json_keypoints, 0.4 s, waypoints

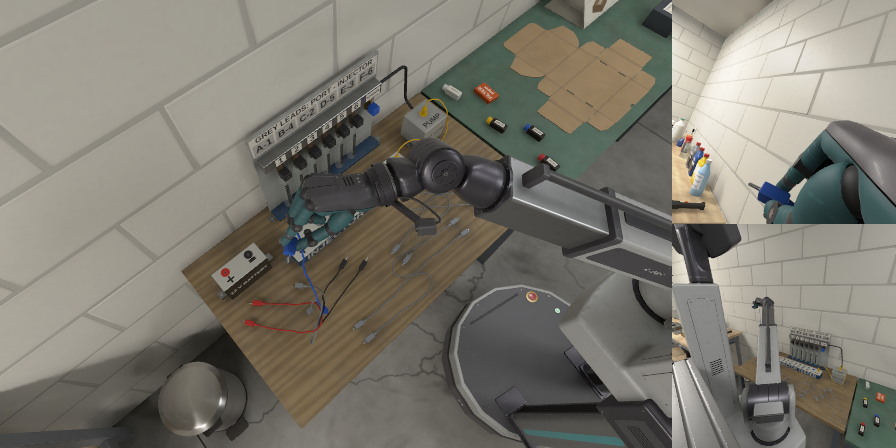R 433 699 1404, -5 74 -67, 39 63 67, 0, tips 17 41 122, 16 64 122, 7 32 70, -8 29 64, -17 31 57. Base. Camera 199 753 1949, 38 -20 -90, -50 -87 -2
{"arm": {"points": [439.6, 610.0, 1484.3, 429.2, 692.3, 1397.0, 437.1, 704.9, 1410.3], "thumb": [17.0, 40.7, 122.0], "index": [15.5, 63.6, 122.4], "middle": [6.7, 32.3, 70.2], "ring": [-7.6, 29.0, 64.4], "little": [-16.7, 31.1, 56.5]}, "base": [0.0, 0.0, 0.000]}

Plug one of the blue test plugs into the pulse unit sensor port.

{"arm": {"points": [446.8, 513.4, 1518.2, 449.6, 601.5, 1436.1, 458.0, 612.7, 1450.9], "thumb": [18.3, 61.2, 112.3], "index": [18.4, 44.8, 117.6], "middle": [6.6, 32.3, 70.4], "ring": [-8.0, 28.6, 63.7], "little": [-16.4, 31.1, 57.3]}}
